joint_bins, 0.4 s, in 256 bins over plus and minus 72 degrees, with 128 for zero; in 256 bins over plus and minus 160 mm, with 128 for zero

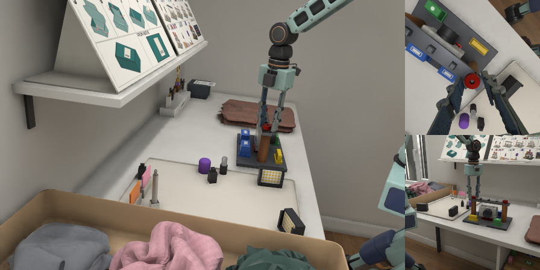R joints -13 21 -16 110 7 49 90, 477 -7 158, 1 -1 -100, -99 13 -1, 39. Torso joints 338. Base. Camera 81 995 530, 50 -78 -38, -82 -57 9

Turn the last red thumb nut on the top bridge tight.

142 127 145 128 121 127 48 72 128 128 128 128
